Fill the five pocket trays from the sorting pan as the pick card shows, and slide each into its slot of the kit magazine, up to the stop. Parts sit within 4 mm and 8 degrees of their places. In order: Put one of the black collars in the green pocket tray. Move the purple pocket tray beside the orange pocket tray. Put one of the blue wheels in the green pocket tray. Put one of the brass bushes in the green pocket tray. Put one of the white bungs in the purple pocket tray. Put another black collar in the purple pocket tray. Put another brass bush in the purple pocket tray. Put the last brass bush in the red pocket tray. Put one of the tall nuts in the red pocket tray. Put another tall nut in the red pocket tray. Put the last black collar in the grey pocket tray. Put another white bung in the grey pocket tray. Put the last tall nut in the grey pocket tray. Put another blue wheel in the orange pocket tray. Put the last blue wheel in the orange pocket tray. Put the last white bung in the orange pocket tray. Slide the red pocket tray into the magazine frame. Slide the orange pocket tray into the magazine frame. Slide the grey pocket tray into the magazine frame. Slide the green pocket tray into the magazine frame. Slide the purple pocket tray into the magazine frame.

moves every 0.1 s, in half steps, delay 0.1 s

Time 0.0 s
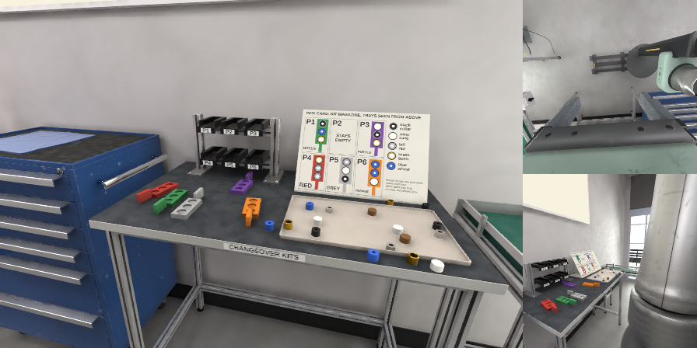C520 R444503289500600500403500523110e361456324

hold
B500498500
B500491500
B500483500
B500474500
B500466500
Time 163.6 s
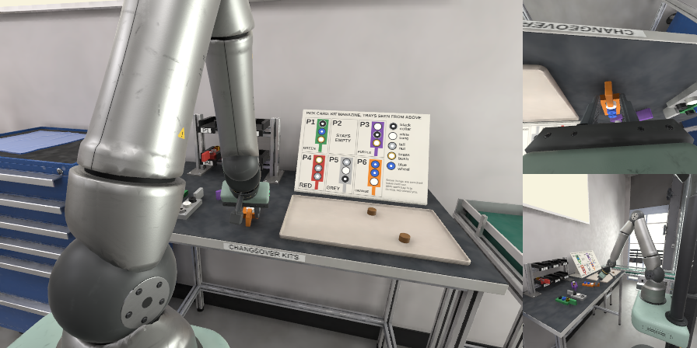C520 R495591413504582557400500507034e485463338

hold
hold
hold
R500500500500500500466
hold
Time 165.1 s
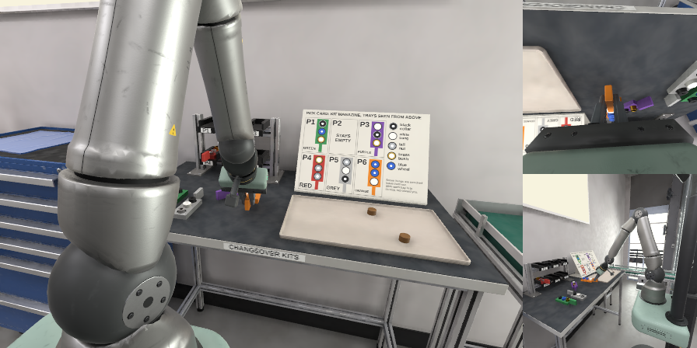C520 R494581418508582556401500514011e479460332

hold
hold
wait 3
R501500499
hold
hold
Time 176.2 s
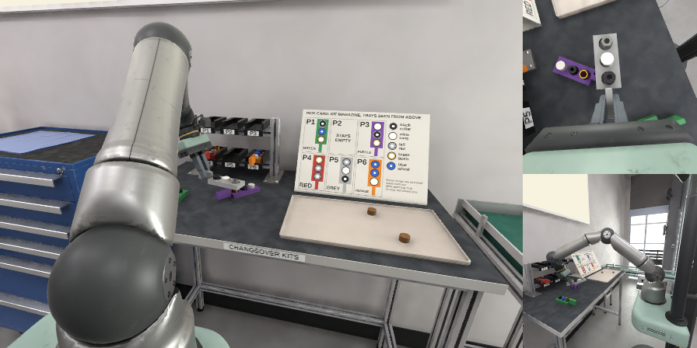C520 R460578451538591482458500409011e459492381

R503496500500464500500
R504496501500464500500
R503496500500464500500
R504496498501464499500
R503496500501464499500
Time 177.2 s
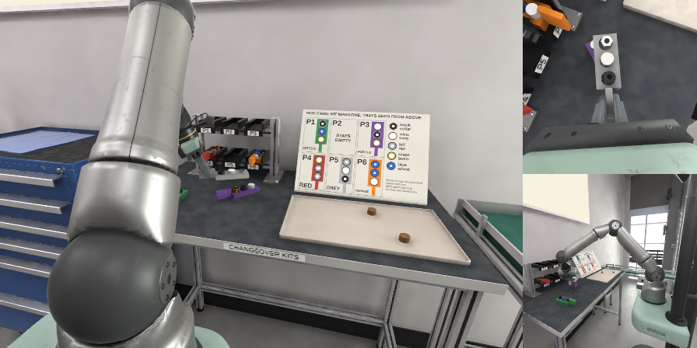C520 R461576451540591512528500404011e464480370

R503496500500464500500
R503496500500464500500
R503496500501464499500
R503496500501464499500
R503496500500464500500
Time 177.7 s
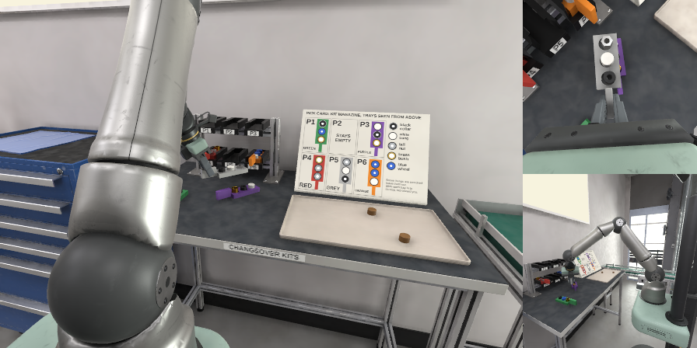C520 R462575451534591525560500420011e468475364

R506496500500462500500
R503496500500462500500
R503496500500464500500
R503496500500464500500
R504496501500464500500
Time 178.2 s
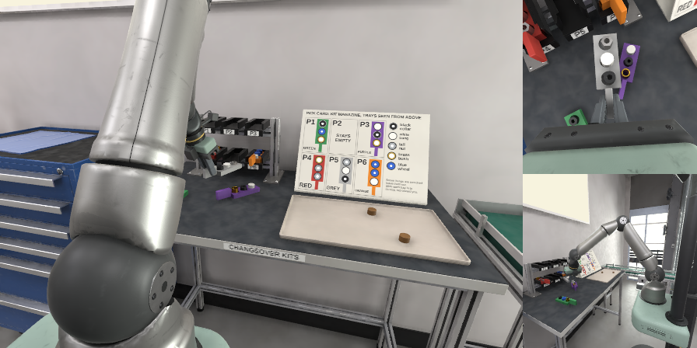C520 R463574451523591535584500446011e473472359

R504496504500464500500
R506498508500466500500
R506496517501472499500
R507498525501482499500
R507500528500490500500
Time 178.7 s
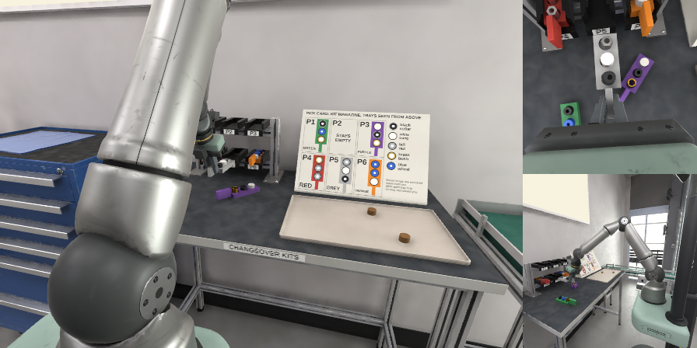C520 R464573454512591541597499474011e480471357

R505500518501496501500
R502498507
hold
hold
hold
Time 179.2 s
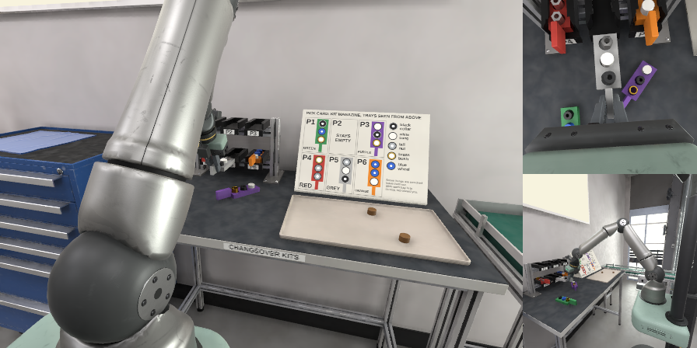C520 R465573458510591541597500477011e483473359

R503500511
R507502525500500500500
R508504535
R510502539
R510502545
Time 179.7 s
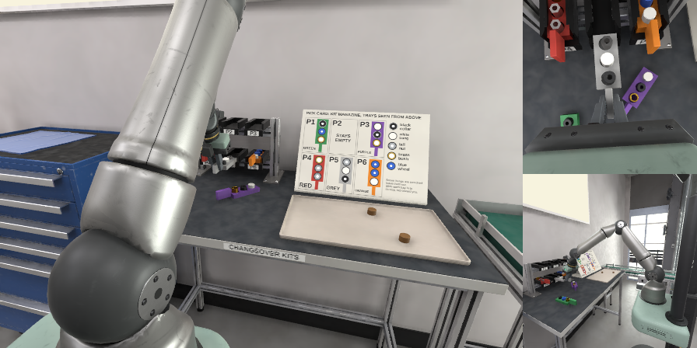C520 R467574463510591541597500477011e484476363

R510502553
R515502563
R518500569
R518500569
R515500563
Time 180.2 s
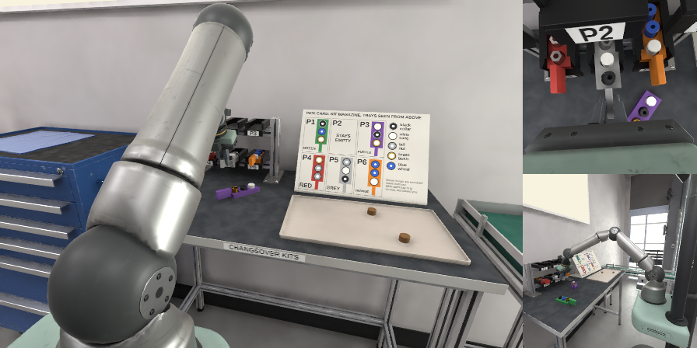C520 R471574480510591541597500477011e486486373

R512502549500500500500
R507502534
R504500520
R503500511
hold
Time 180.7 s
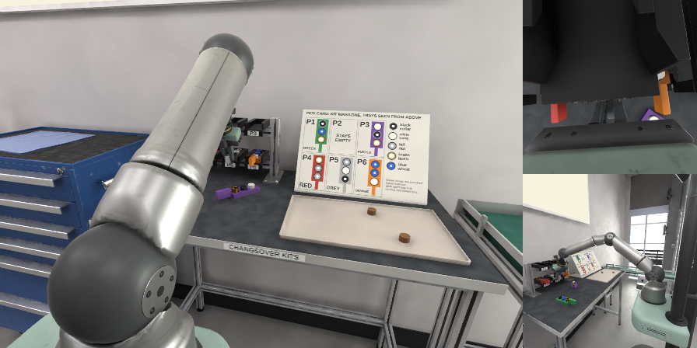C520 R473575490510591541597500477011e486496381

R500502506
hold
hold
R500502506500498500517
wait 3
R498490487
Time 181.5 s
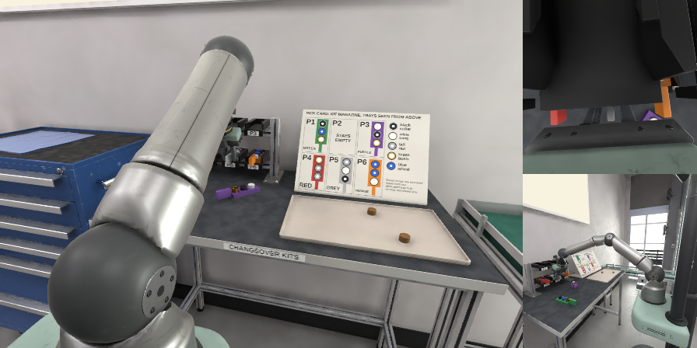C520 R473575491510591541597500477028e486496382

R493476469
R485464442
R477466419
R470472403
R464482398500500500500
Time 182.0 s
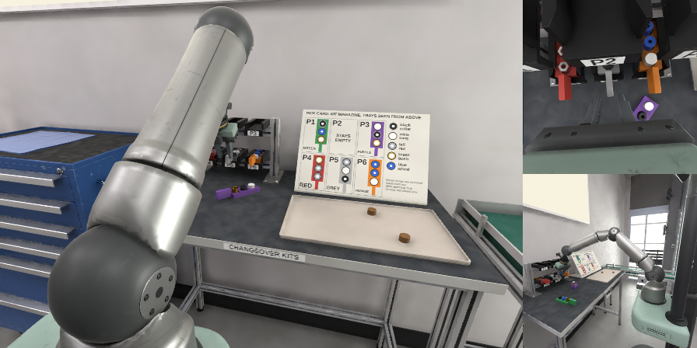C520 R470568479510591541597500478028e486485372

R463492399503500500506
R463496399
R462496397500500500500
R461496398500500500500
R461496398501500499500
